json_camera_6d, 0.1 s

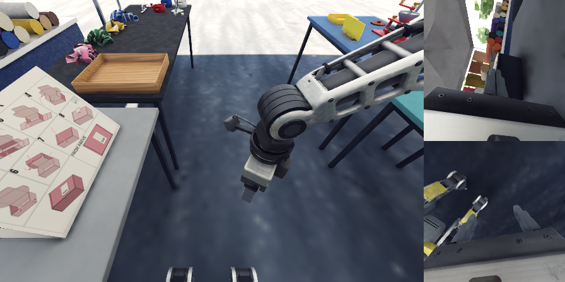R 100 94 398, 0 64 77, 50 -67 56, 80. L -799 86 499, -70 -55 45, 0 64 77, 0. Base. Head 0 50. Camera 516, 0 -64 -77
{"right": {"position": [0.100, 0.094, 0.398], "rotation": [-0.868, -0.382, 0.317, 0.496, -0.666, 0.557], "gripper": 0.080}, "left": {"position": [-0.799, 0.086, 0.499], "rotation": [0.709, -0.541, 0.452, -0.002, 0.639, 0.770], "gripper": 0.000}, "base": [0.000, 0.000, 0.000], "head": [0.001, 0.874]}

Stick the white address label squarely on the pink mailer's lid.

{"right": {"position": [0.100, 0.094, 0.398], "rotation": [-0.868, -0.382, 0.317, 0.497, -0.665, 0.557], "gripper": 0.080}, "left": {"position": [-0.799, 0.086, 0.500], "rotation": [0.709, -0.542, 0.451, -0.002, 0.639, 0.769], "gripper": 0.000}, "base": [0.000, 0.000, 0.000], "head": [0.001, 0.874]}
